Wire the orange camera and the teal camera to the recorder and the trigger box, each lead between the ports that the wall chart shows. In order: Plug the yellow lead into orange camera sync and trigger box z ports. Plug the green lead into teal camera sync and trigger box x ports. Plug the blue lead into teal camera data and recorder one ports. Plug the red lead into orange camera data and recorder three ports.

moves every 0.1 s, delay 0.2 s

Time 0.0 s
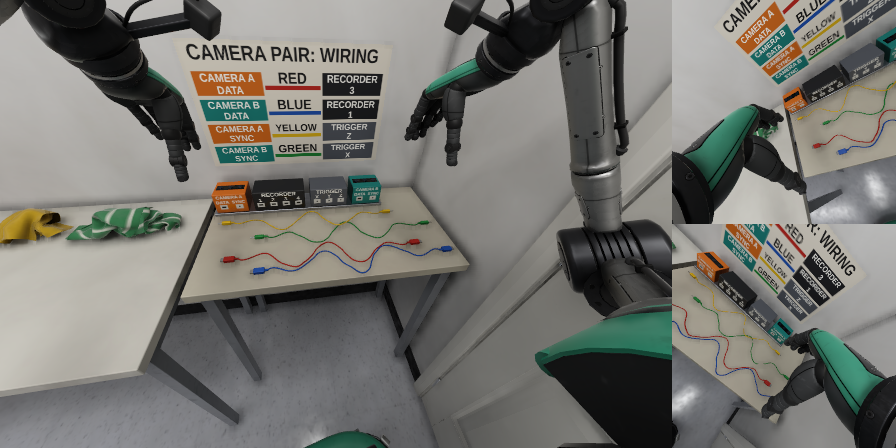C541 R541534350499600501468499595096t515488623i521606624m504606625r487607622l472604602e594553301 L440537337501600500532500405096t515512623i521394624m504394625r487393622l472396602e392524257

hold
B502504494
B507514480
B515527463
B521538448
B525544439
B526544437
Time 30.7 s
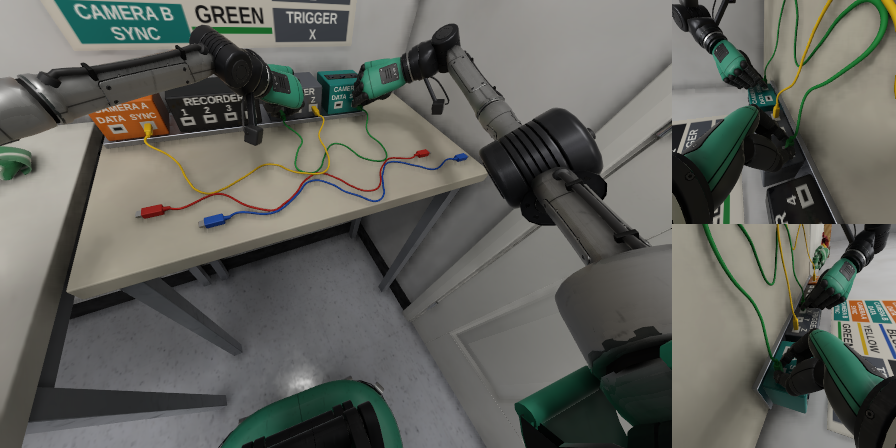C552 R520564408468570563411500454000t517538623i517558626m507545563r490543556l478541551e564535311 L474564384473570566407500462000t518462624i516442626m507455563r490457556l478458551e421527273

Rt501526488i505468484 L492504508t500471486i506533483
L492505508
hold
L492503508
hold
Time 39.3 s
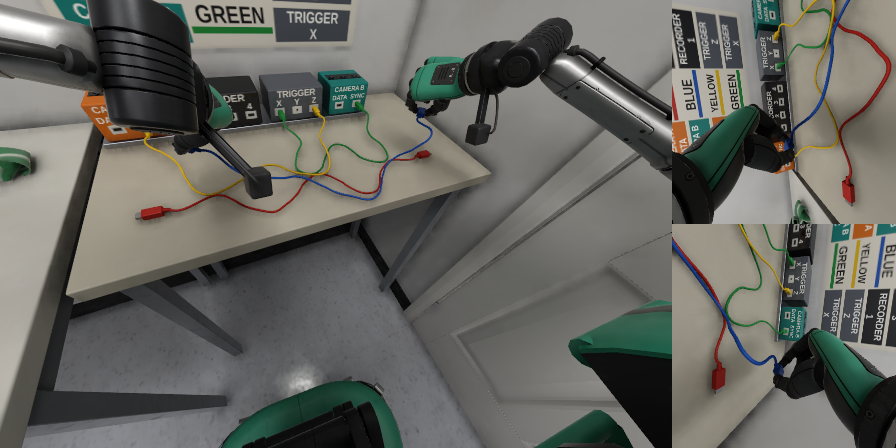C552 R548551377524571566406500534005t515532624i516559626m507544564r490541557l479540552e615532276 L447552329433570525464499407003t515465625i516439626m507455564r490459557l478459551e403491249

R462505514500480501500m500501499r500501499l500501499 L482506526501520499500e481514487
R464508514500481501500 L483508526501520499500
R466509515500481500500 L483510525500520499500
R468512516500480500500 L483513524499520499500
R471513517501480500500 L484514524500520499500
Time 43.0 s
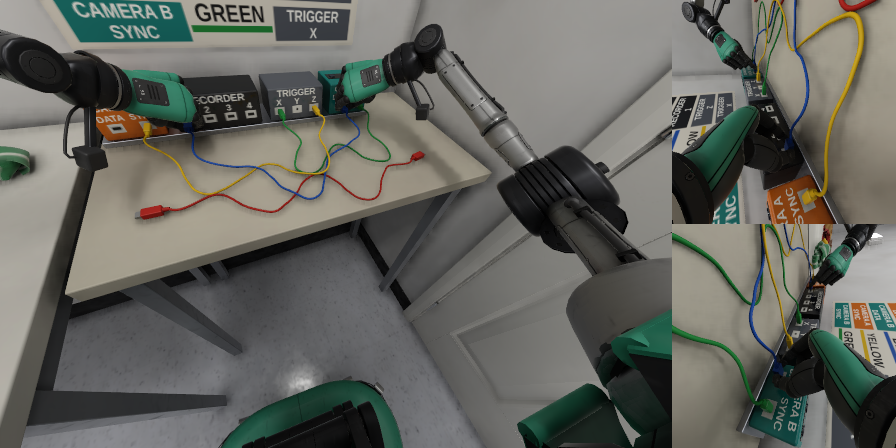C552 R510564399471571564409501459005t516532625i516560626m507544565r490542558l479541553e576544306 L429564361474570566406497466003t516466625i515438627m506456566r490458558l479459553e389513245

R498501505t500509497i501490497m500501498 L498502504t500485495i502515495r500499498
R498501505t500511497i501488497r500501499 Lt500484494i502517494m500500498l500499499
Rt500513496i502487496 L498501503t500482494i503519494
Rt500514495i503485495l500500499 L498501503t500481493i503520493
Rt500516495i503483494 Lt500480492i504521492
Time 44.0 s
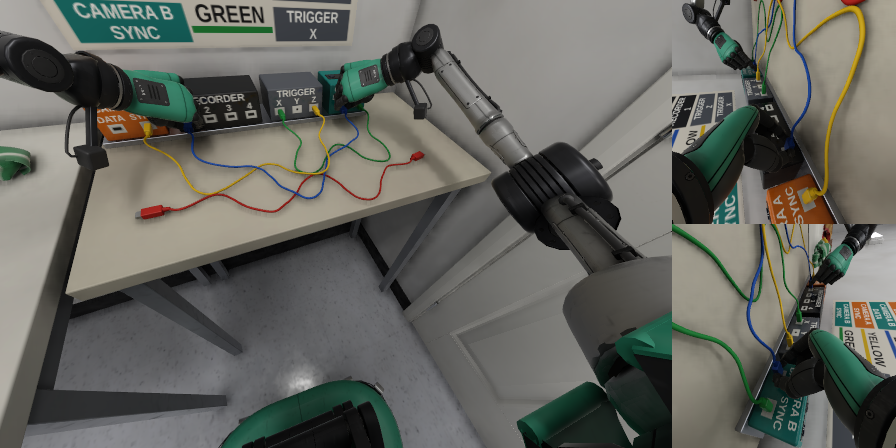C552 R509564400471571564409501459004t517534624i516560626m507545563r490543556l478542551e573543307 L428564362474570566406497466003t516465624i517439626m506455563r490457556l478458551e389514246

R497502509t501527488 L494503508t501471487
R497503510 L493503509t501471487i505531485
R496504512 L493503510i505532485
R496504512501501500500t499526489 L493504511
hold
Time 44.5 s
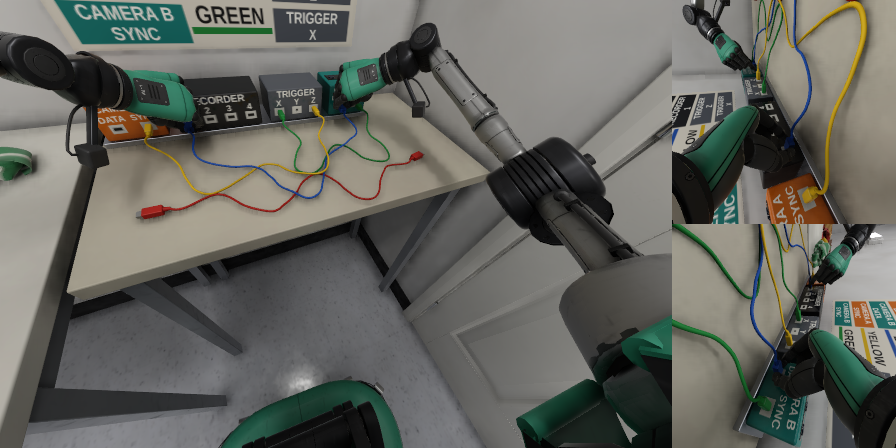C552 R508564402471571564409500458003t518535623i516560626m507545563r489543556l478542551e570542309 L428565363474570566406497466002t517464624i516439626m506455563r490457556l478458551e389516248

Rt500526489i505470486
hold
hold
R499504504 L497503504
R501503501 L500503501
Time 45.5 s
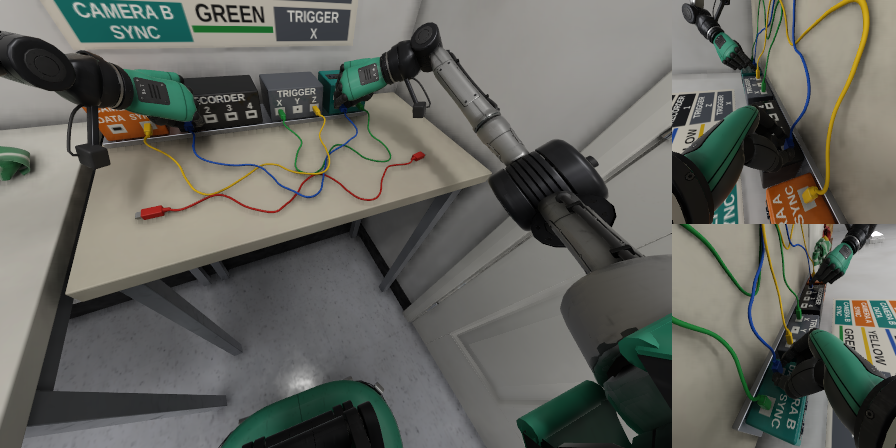C552 R509564401471571565409501459003t518534623i516560626m507545562r489543556l478542551e572543307 L428565363473570566406497466002t516464624i516439626m506455563r490457556l478458551e390515246

Rt500516494i503480492
R501501499t500512496i499483494
Rt500516495i496480492
R501500500t501513496i500483494 Lt501478491i504525490
Rt502505499i503494498 L501500499t500492498i501509498
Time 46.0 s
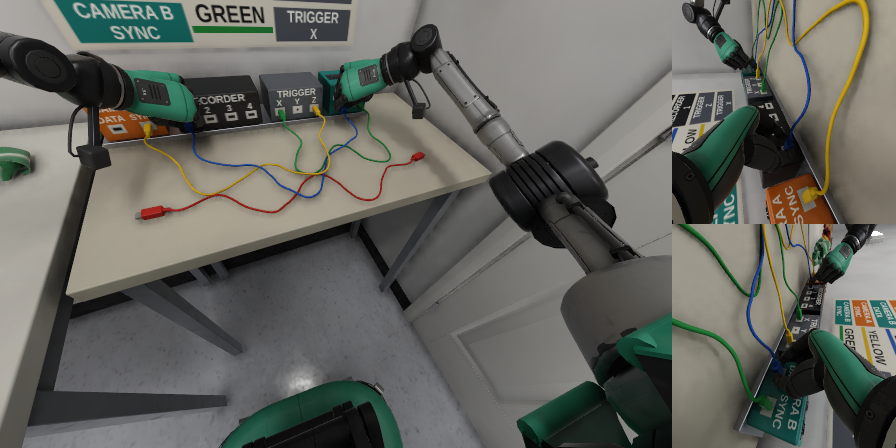C552 R509564401471571565409501459004t516534624i517560626m507545562r489543556l478542551e572543307 L428565363473570566406497465002t515464624i515439626m506455563r490457556l478458551e390514246

R501499502t502500500i504500500 Lt500501500i499500500
Rt501499500i503501500 L501501499t500501500i497499500
R500500501t501498500i502501500 Lt500501499i499498499
Rt500497500i501501500 Lt500502499i499498499
Rt500494500i501506500m500500502r500499501l500499501 Lt500505500i499495499m500500502r500501501l500501501
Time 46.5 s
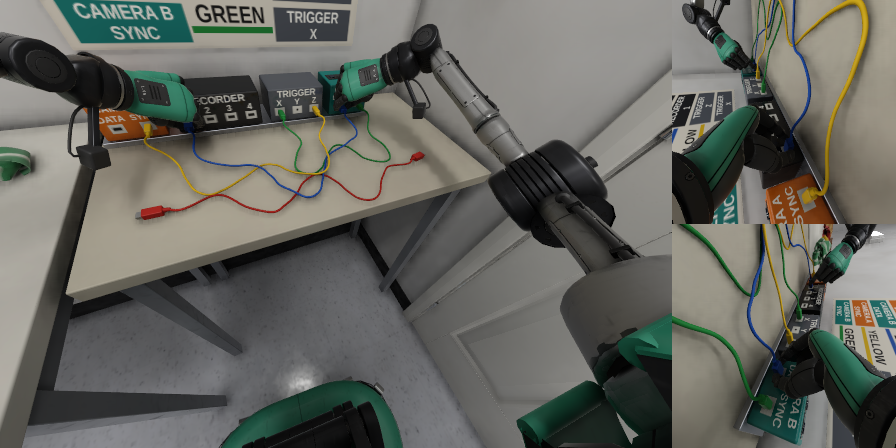C552 R509564402471571565409501459007t517532624i519563626m507545562r489543556l478542551e572543307 L428565363474570566406497466006t515467625i516437627m506455563r490457556l478458551e390514246

Rt499492500i499509499m500499506r500500503 Lt500510500i499492499m500500504r500502504l500500503
R501497498t498494500i496507499r500499505l501498505 L501498499i500494499m500501504l500501504
R505489491500502500500i496503499m499500506r501497505l501499504 L504490491500497500500t500505500i500497500m500503505r500503504
R510481484500505500500i497500500m499500506r500498505l501499506 L507481483500494500500m500501505r500501505l501503504
R513479480500509500500r500499505e535497487 L509477478500489500500i500501500m500500506l501502503
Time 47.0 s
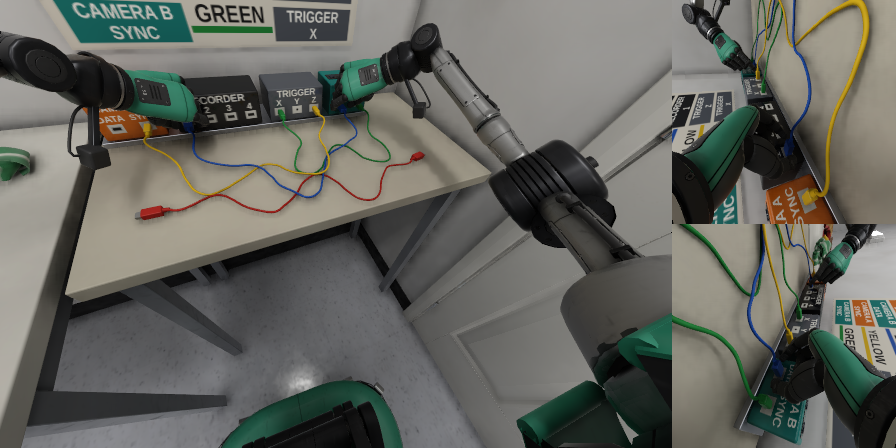C552 R509563401472571565409501459019t516524624i517571626m507544568r490542560l478540554e572543307 L429565362473570566406497465019t515476624i515429625m506456567r490459560l478459555e390514246

R514481480500513500500i499499500m500499503l501499503 L508481477500484500500m500500502r500499503l501501503e502471487
R515486481500515500500l500500502 L507485478500481500500m500500502
R516489482500515501500m500500501 L505489479500480499500m500499502r500500501
R518491482500515501500 L505490478500481499500r500500501l500500501
R519492482500516500500 L505491477500481500500
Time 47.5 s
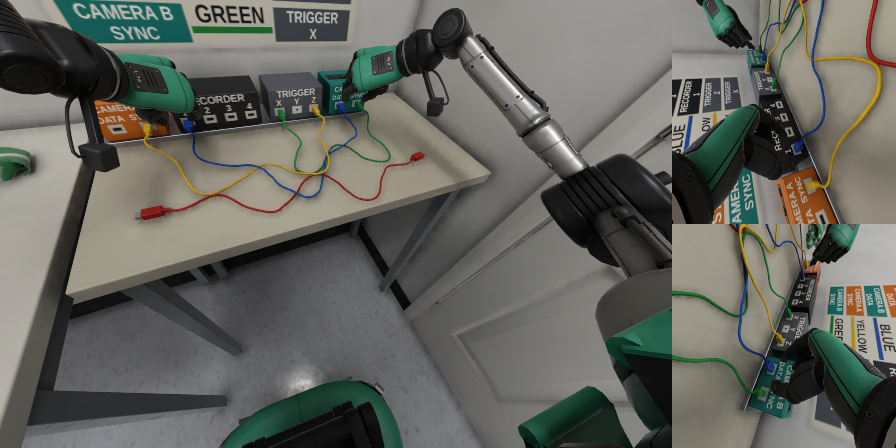C552 R517554392486571569402501479019t515523624i515571625m506543574r490540566l479539559e589542300 L431556351458570557418497443018t515477624i515429625m506457573r490460565l479461559e390501240

R520494482500516500500 L505493476501480500500
R521496482499516500500 L504496476501480500500e505490500
R522499482499515500500 L503498476500481500500
R521500483500515500500 L503499476499481500500
R521501484500516500500 L503501476500480500500
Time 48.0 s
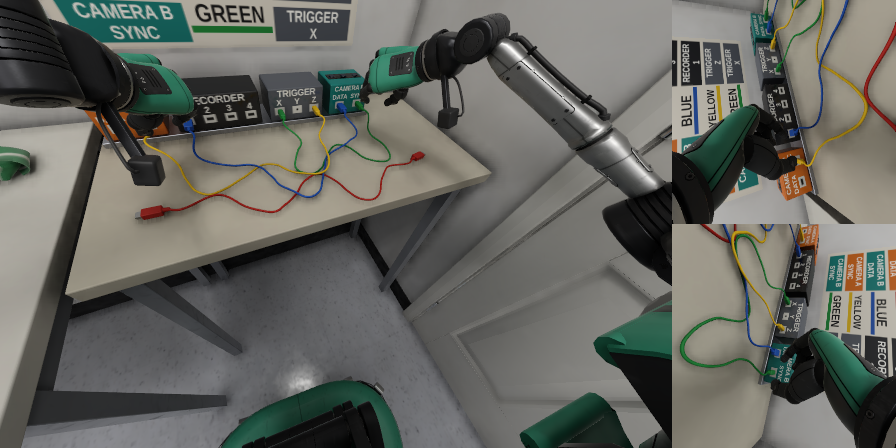C552 R527551383504571571400500505019t515523624i515571625m506543574r490540566l478539560e603538291 L433552339443570543439498421019t515477624i515429625m506456574r490460566l479461560e391497238

R521502484500516500500 L502502477500480500500
R521504485500516500500 L501504478500481500500
R521505486500516500500 L501505479499481500500e513492511
R520507487500516500500 L501507480499480500500e515492513
R519507489500516500500 L501508481499480500500e516495515
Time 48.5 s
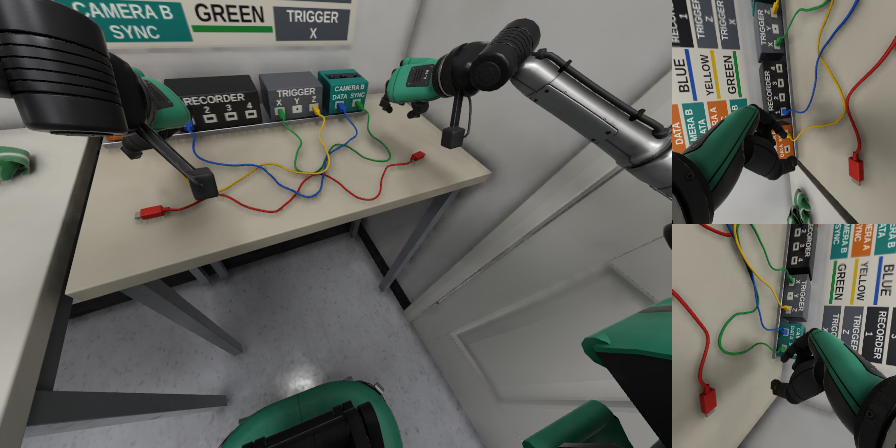C552 R540553374525571566406500535019t515523624i515571625m506543574r490540566l478539560e612534281 L433553325431570519473500404019t515477624i515429625m506456574r490460566l479461560e394494241

R517509490499516500500 L501510483499481500500e515499516
R515509491499515500500 L500510486500481500500e515500516
R513510492500515499500 L499511488500480500500e515502517
R511511493500516499500 L499512489500480500500e518499516
R508512494500516500500 L500512492499481500500e517501516
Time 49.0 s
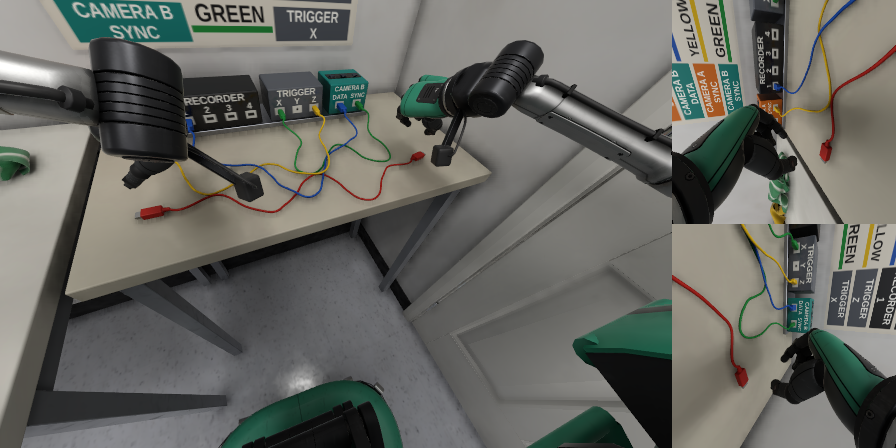C552 R550557368542571556420500560019t515523624i515571625m506543574r490540566l478539560e615532276 L433558316429570495507500400019t515477624i515429625m506456574r490460566l479461560e402492248

R506513496500515500500 L500512494500482500500e515505516
R504510498500513499500 L500510497500485500500
R501508499500509499500 L499509499500489500500
R500505499500505500500 L499505500500494500500
hold
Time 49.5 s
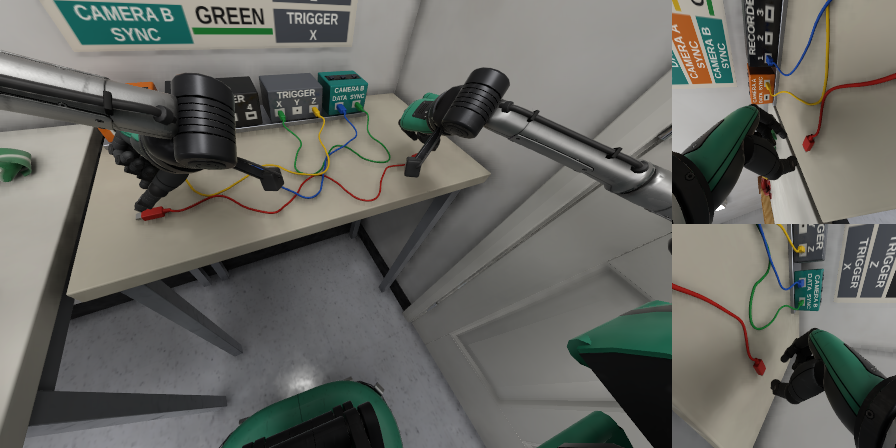C552 R554564366555571544438500578019t515523624i515571625m506543574r490540566l478539560e613536279 L433564312434571473538500407019t515477624i515429625m506456574r490460566l479461560e409494256

hold
R500499500
hold
hold
L500500500
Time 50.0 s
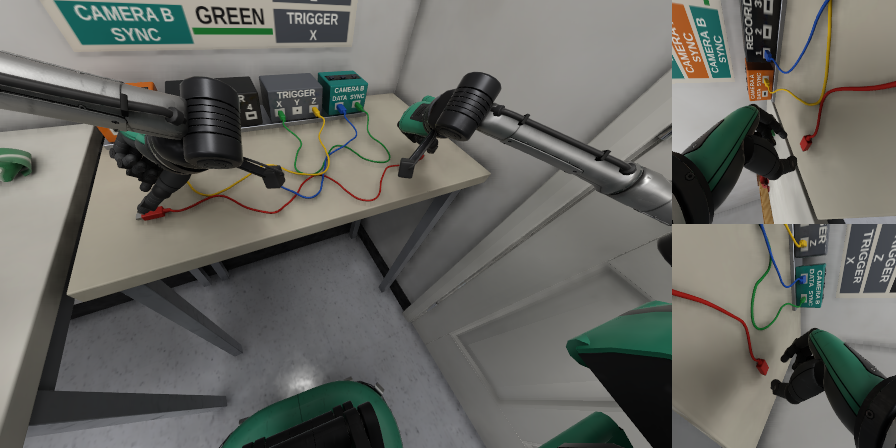C552 R554565366556571542440500580019t515523624i515571625m506543574r490540566l478539560e612537280 L433565312435571471541500409019t515477624i515429625m506456574r490460566l479461560e410495257

L499501500
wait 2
L500499500
hold
R500503499t500501500i500498500 L500502500t500498500i500501500
R500508499t500508499i501491498m500500499r500500499l501500499 L500508500t501491498i501508498m500500498r500500499l500500499
R500513499500499500500t500501500i500498500m500500501r500500501l501500500 L500514499t500498500i500502500m500501500r499500500l501500500
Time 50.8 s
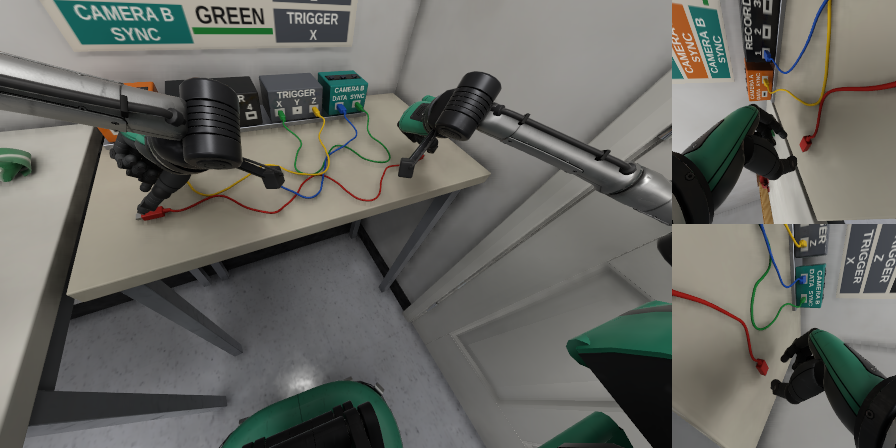C552 R554565366556571542440500580019t515523624i515571625m506543574r490540566l478539560e612537280 L433565312435571471541500409019t515477624i515429625m506456574r490460566l479461560e410495257

R500516500t500508498i500492498m500500499r500500499l500500499 L500517499500501500500t501492498i501508498m500500499r500500498l500500499
R500515499t500497501i499503501m500500501r500500501l500500501 L500515500t499503501i499497501m500500501r500500501l500500501
R499511499 L500512500t500497500i500503500m500499500r500499500l500500499
R500507499 L500507500t499505501i499496501m500500501r500500501l500500501
R500503500 L500503499
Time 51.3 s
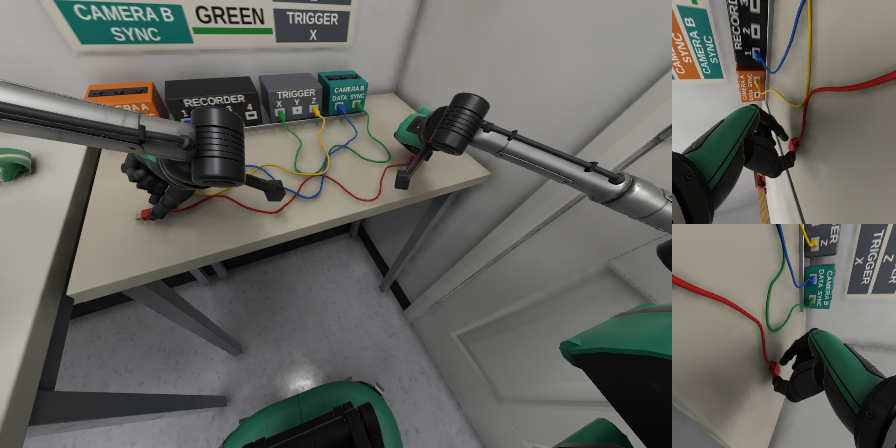C552 R554571366556571543439500580010t515529623i515564624m506543574r490540565l479539559e612538280 L433572312435571471540500408009t516470623i516436624m506457573r490460565l479461559e410498259

Rl500500499 Lt500504501i499496501
Lt500503501
Lt501502501i500497501
Rt500505500i500495500 L500502500t501495500i501505500
R500502500 Lt501494500
Rt500506500i500494500 Lt501493500i501506500
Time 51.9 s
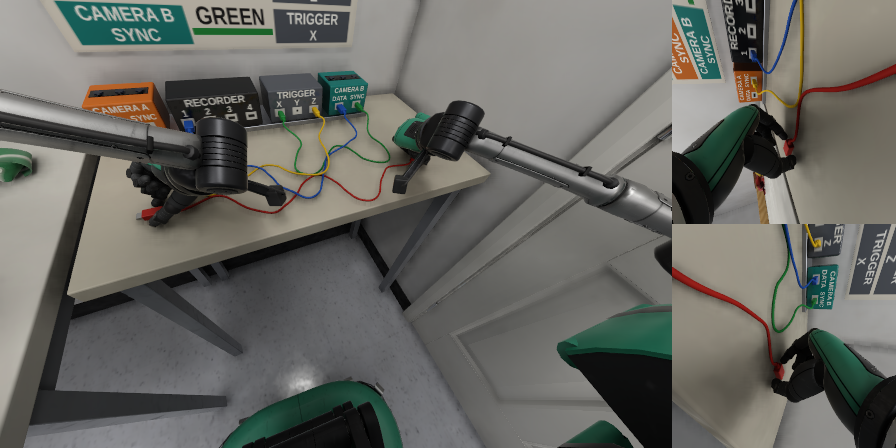C552 R553573366556571543439500579016t515525624i515568625m506543575r490540566l478539559e612538280 L433574312435571472540500408015t514475625i515432625m506457574r490460566l478461560e410499260

Rt501505500i501493500 Lt501495500i501507500
Rt501505500i501493500 Lt501495500i501508500
Rt500505500i501491499 Lt501494500i501509499
R501503500t500505500i501490499 Li502511499
Rt500503499i501491498m500500499r500500499 Lt500499499i501508498
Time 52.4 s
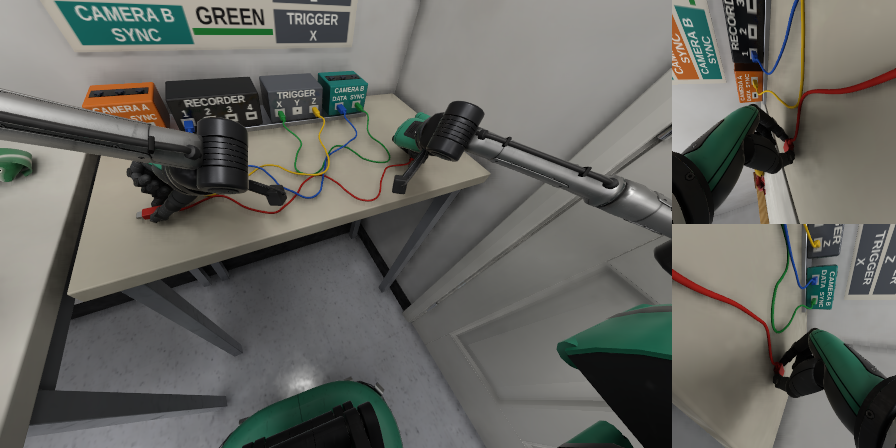C552 R553573366556571543439499579006t515533625i515563627m506543575r490540566l478539559e612538280 L433573312435571472540501408005t515467625i515436627m506457574r490460566l478461560e410499260

R500496499499498499500t501508497i502487496m500500497r500500497l501500498 L499497499499502500500t501494498i502512497m500500499r500500499l500500499
R497484499499495499500t502513495i503483494 L499485499499506500500t502489496i503516495m500500497r500500497l501500497e495488490
R491473499500491500500t502513496i502488496m500500497r500500497l501501497 L498473501499510499500t502486495e491482483
R484470497500488500500t501510497i501493497m500500497r500500497 L497469501500514499500t501490497i501509497m500500497r500500497l501499497e486482478
R477472496500485500500t501507498i501494498m500500497r500500497l500500498 L495472502500517500500t501492498i501508498m500500497r500500497l501500497e482484475
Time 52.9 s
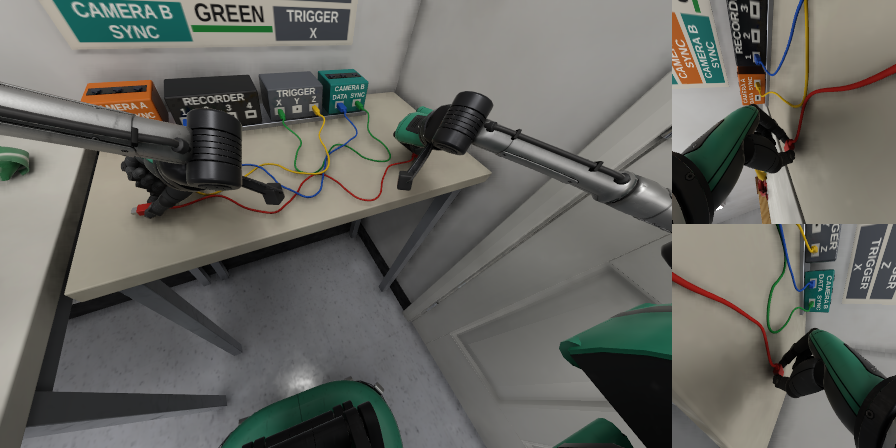C553 R553568365554571545436500576004t515532625i516559626m506543572r490540564l479539557e613537279 L433569312433570475534500406003t515467625i516440627m506457572r490460564l479461558e410497258

R470476496499484500500t501508498m500500497r500500497l500500498 L492477504500519500500m500500497r500500497l500500498
R464481495499484501500i501492498m500500497l500500498 L490481506499519500500i501509497m500500497l500499498
R460484496500484501500t501507498i501493498m500500497r500501498l500501498 L489484508500518500500t501490497i501510496m500500497r500499498
R455486496500484500500e483505520 L488487509500518499500t501488496i501511496m500500497r500499498l500499498
R452489496500485500500r500501499 L487489510500518499500t501487496i502512496m500500497r500499498e473512473
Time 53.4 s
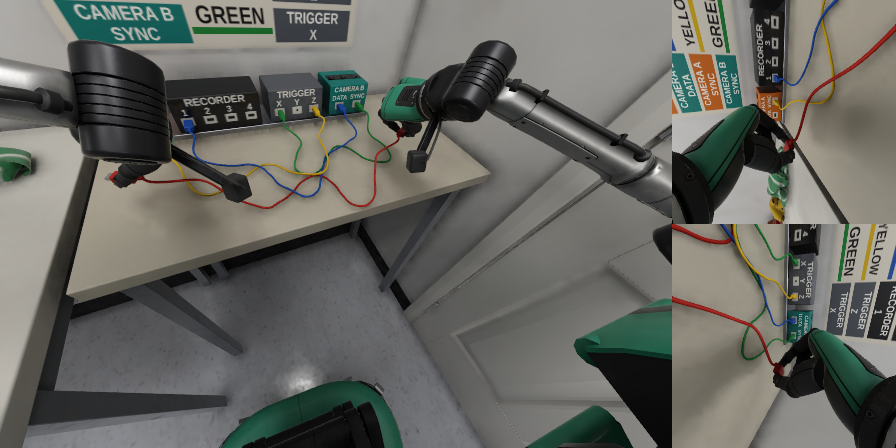C552 R537556364540571558417500556005t515533624i515560626m506544567r490540560l479540554e611536282 L429557315429570497503499400004t515467625i515440626m507456568r490460560l479460554e400490246

R450491496500485500500r500501499 L485492510500518500500t501486496i502514496r499499498l500499498e473519475
R449494496500485501500t501509498i501491498 L484494511500517500500t502485495i503515495m500499498e477517476
R449496497500485501500t501508498i501492498 L485497512500517500500m500499498r500499498e481513476
R449499497500485500500t501509497i501491497m500501499 L485498513501517499500t501486496e485511477
R449501497500486500500t501510497i502489497m500501498r500501499l500501499 L485501513500517499500r500499499e486513479
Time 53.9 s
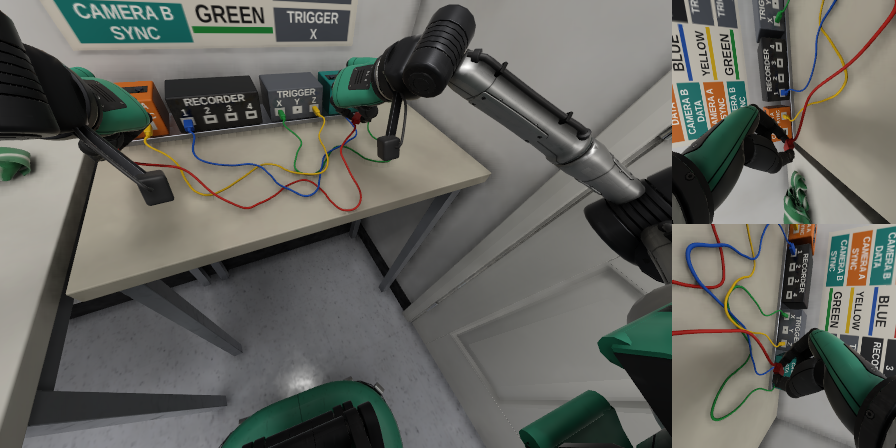C552 R514551362524571566406501534005t515533624i515560626m506544566r490542558l478541553e599540293 L422552321431571517475499403003t515466624i515439626m507456564r490459557l478459552e388496232

R449501498500486501500t501512496i502488496r500501498 L484502513500517499500e488513481
R449503499500485501500t501511497i501490497m500500498l500501499 L483504513500517500500e489517485
R449505500501485501500t502512496i502489496l500500499 L483505514500517500500e490519488
R450507501501485501500t502513496i502487496 L483508515500518499500e491518489
R452509503500484500500t502514495i503486495 L483509516500518499500
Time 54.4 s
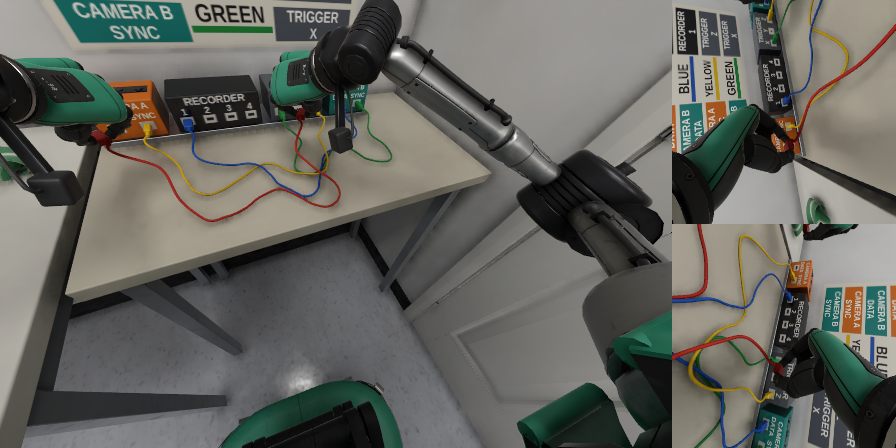C552 R483552361504571570400501506005t515533624i515560626m506545564r490543557l478542552e582543303 L414553330441571539444499417003t515466625i517440626m507455563r490458556l478458551e381503222

R456510505500484500500t501514496i502486495 L483510516500519500500t503486495i501515495r500499499l500500499
R460512505500484501500t501513496 L484512516500519500500
R465513507500484501500 L485513516501519500500e498513505
R470514510500484501500e485504501 L485513516501518500500e498519508
R477515512500486501500e479503501 L487514515501516500500e498520510
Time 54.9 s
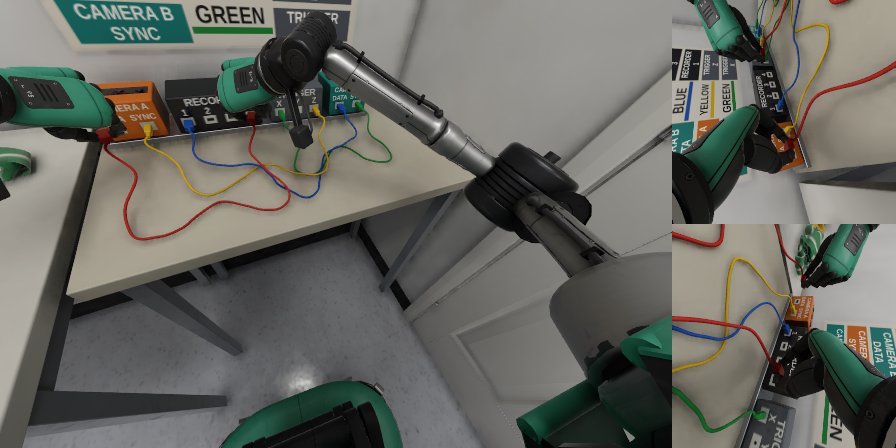C552 R459557363485571568403500478004t515533624i515560626m506545563r490543556l478542551e565545308 L406558339457572555420499440003t516466624i515440626m507455563r490457556l478458551e379509220

R485513512500489501500 L490513514501513500500e500518511
R492510508500493500500 L494510510501508500500e501511509
R497506504
Rt501509497i501490497 Lt501488496i502513496
Rt501506498i501494498 Lt500492498i501509498
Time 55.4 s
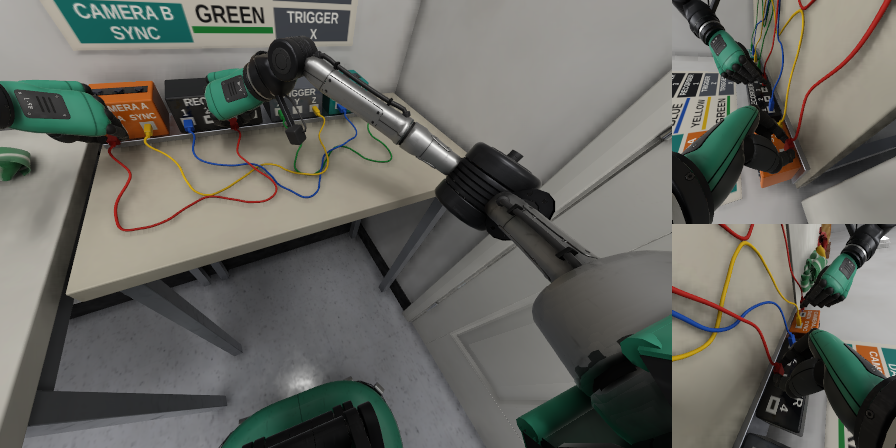C552 R449564368472571564408500460004t515533624i515560626m506545563r490543556l478542551e554546309 L401565346471571564409500458003t516466624i515440626m507455563r490457555l478458550e379517225

Rt501507498m500500501r500500501l501500501 Lt500493498i501508498m500500501r500500501l501500501
Rm500500502l501499501 Lt500492498m500500502r500501502l501500502
R501500500500500501500r500500502 L500500500500501500500r500501502
R500500502 L499500502500504501500m500500502r500501502l500501502
R500500503499499501500 L499500503500505501500
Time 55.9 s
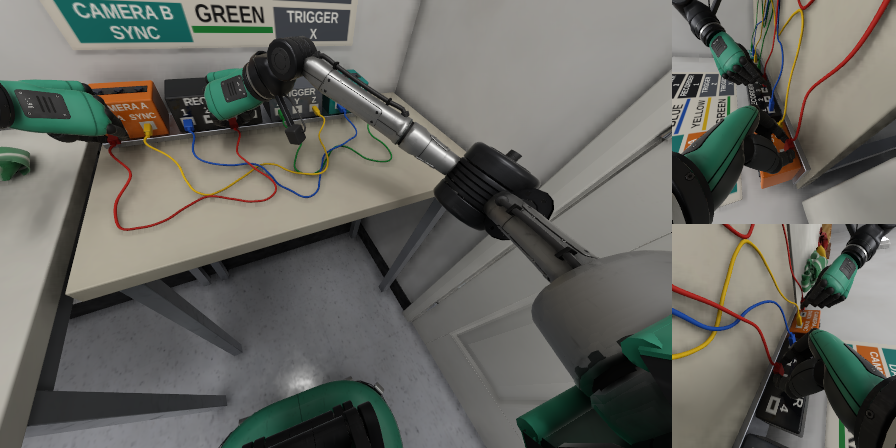C552 R449564368472571564409500459005t515533624i516561626m507545564r490542557l478541552e554546309 L401565346471571564409500459004t516466624i515439626m507455564r490457557l479459551e378517225

R499500504499499501500 L499499504500504501500
R499500504 L498500504
R498500503 L498499504
R499499503 L499499503
hold
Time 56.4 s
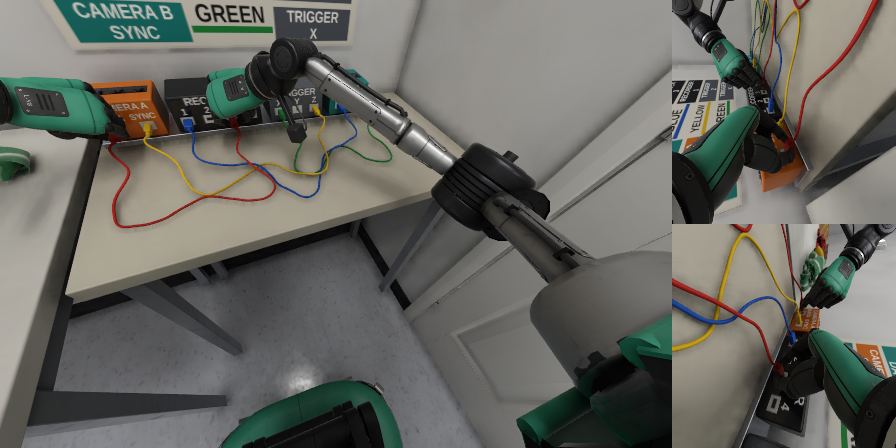C552 R448564370470571563409498458005t515533624i516561626m507545565r490542558l479541552e553546309 L400565348474571566407499464004t515466624i515439626m507455565r490458559l478460553e379519227

R500499501
hold
hold
R499501502t501509498i501491498l500500501 L499501502t501488496i502512496
R499502504r500500499l500501500 L498502504t501485495i503515495m500500499r499499499l500499499
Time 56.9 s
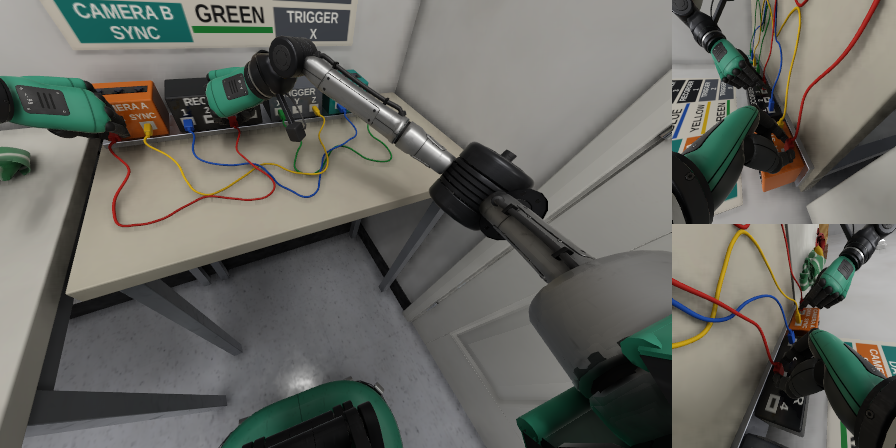C552 R448564371470571563409498458005t516533624i516561626m507545565r490542558l479541552e552546309 L400564348474571566407499464004t516466624i515439626m507455565r490458559l478460553e379519228

R499502505t501510497i502489497m500500499r499500498l500501499 L497502505t501483494i503517494m500500498r499499498l500499498
R499501505t500512497i502486496 L496501505t500482494i503519493
R499501505t499513496i502485495m500500498 L497501504t500480493i503521492
Rt499515495i502483494r500501499 Lm500500499r500499499
Rt500517494i503481493 Lt500481493
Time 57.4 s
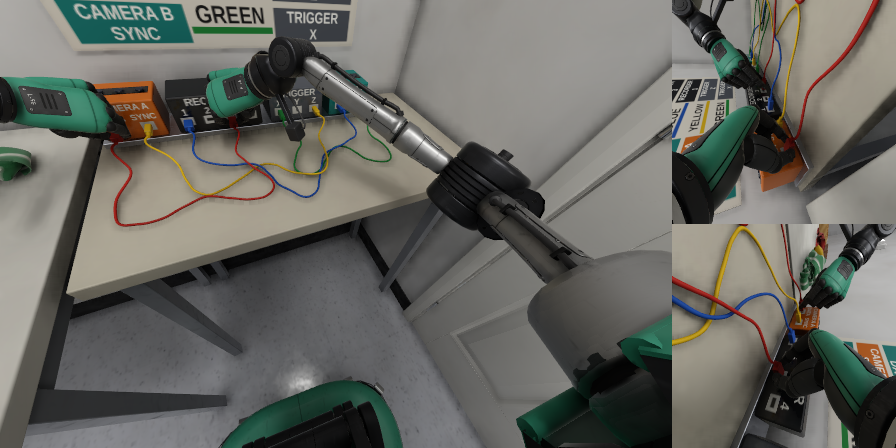C552 R447564372470571563409498458004t517534624i516561626m507545564r490542557l478542552e551546309 L400565350474571566407499465003t517466624i516439626m507455564r490457557l478459552e379520229

Rt500519493i504480492l500500499
Rt500522492i504477491 Lt500477491i503524490
R500501506t501528488i505471487 L496500505t501471487i505530486
R500501508t501529487i505470486 L496501507t501470486i501531485
R500501511 L496501507t500469486
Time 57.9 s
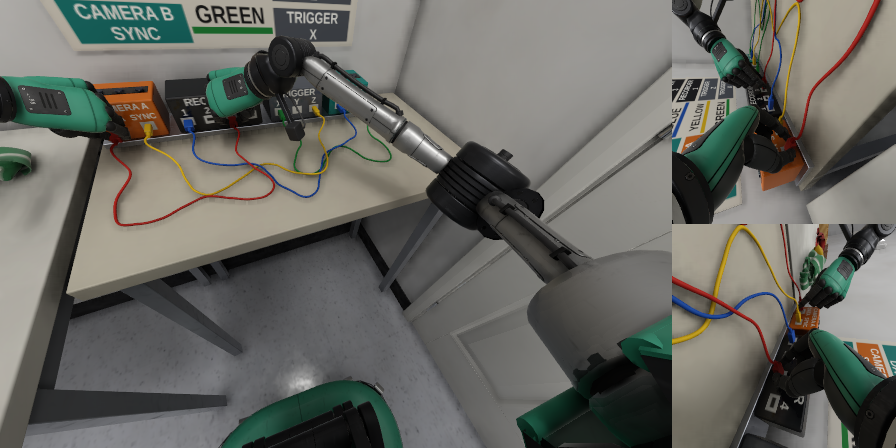C552 R447564372470571563409498458003t517534624i516560626m507545563r490543556l478542551e551546309 L399565350474570566407499464003t517466624i521440627m507455563r490457556l478459551e379520229

R499502512t501528488 L495500510t502471487
R499504513 L494501511
R499504513t500527488i505469485 L493502511
R499505512 L494502509
hold
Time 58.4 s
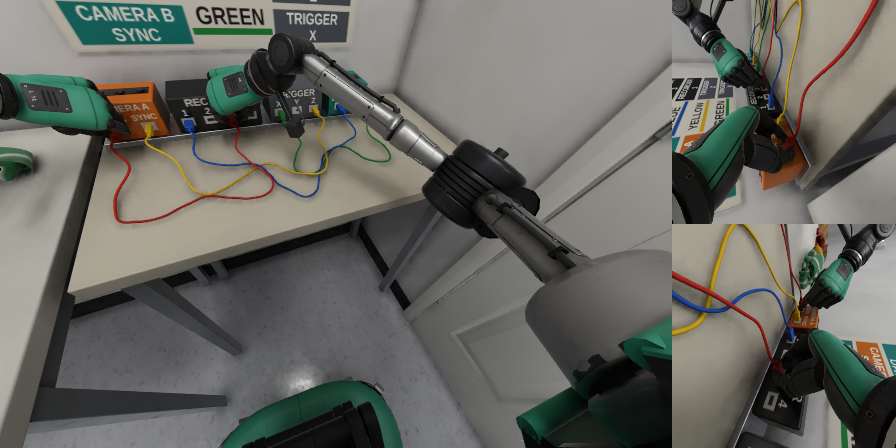C552 R447564374469571563409498458003t518535624i516561626m507545563r490543556l478542551e549546310 L399565352474571566406499465002t517465624i516439626m507455563r490457556l478459551e380521232

hold
R500503505 L496502504
R501503502 L499503501
R501502500 L500502500
R501501498t502527488 L501502499
